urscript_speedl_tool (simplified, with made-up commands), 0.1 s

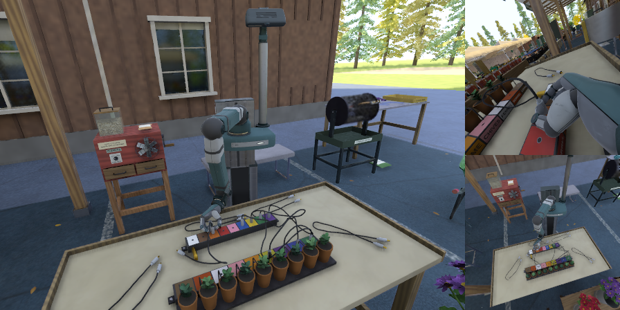R -114 660 785, 31 37 -87, -94 -1 -34, 1, tips 21 35 106, 18 58 108, 7 45 62. Base. Camera 712, -2 37 93, 100 5 0

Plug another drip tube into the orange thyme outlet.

speedl(in_tool([-0.006, -0.001, 0.003, 0.07, -0.38, -0.15]), a=5)
rq_move(255)
set_thumb([-0.010, -0.001, -0.004])
set_index([0.001, -0.001, -0.011])
set_middle([0.000, 0.000, 0.000])
set_base([0.000, 0.000, 0.00])
